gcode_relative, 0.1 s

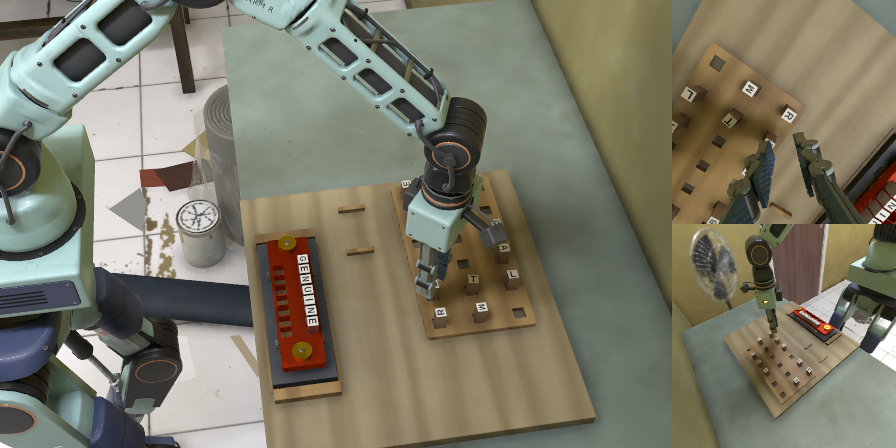R 562 -102 111, -2 0 -100, -64 -77 1, 26. Base. Camera 324 -823 1162, 9 62 -78, 99 -15 0

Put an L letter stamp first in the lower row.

G91 G1 X25.0 Y4.0 Z-1.1 A0.1 B-0.1 C7.3 S26.1
